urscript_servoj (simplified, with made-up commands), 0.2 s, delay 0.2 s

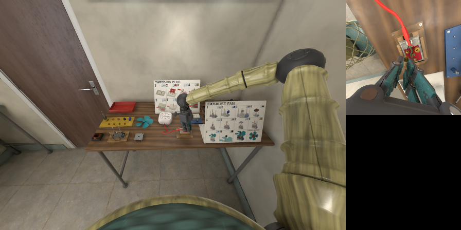R joints 115 31 46 106 107 68 10, 686 -163 88, -13 -16 -98, 78 -63 0, 11. Torso joints 702. Camera 134 -8 709, 75 -7 -66, -9 -100 0
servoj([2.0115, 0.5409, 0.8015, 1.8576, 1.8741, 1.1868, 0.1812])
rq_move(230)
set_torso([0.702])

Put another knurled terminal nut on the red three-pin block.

servoj([1.9930, 0.5232, 0.8037, 1.8371, 1.8725, 1.1786, 0.1822])
rq_move(254)
